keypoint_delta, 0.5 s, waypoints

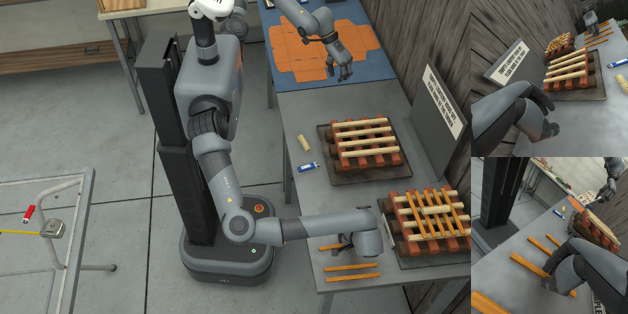R 240 1263 650, 0 100 0, -10 0 100, 9, tips 16 32 124, 24 57 125, 6 58 124, -13 40 64. L 291 1096 1265, 1 100 0, -68 1 73, 25, tips 17 -26 124, 25 -67 125, 6 -68 124, -13 -40 67. Base. Camera 2100, -7 77 63, 100 9 0

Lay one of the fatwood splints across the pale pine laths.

R501481496501499491499499512t501495500i501508500m500507500r500500501 L500500500497500503504500496t500500500i500500500m500501500r500500499 B500500500
